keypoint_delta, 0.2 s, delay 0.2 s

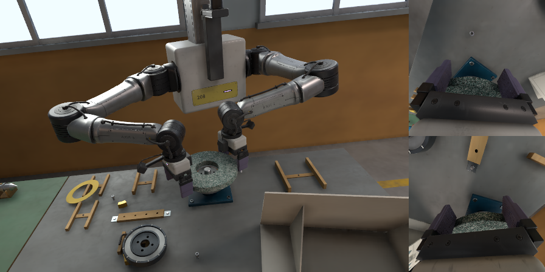R -128 527 637, -1 100 -1, -53 0 85, 94. L 54 529 751, 1 100 2, 53 1 -85, 94. Base. Camera 627, -4 49 87, 100 9 0

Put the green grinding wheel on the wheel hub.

R506506503504500502504500502 L493505497497499496498500496 B500500500
